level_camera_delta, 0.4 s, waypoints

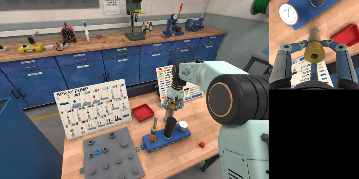R 223 535 503, 0 100 1, -76 -1 65, 39, tips 0 -27 146, 25 16 146, -23 13 146. Base. Camera 669, 0 62 78, 100 0 0

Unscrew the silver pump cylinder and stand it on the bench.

R500505499500500500485t500531484i463476474m535479474 B500500500
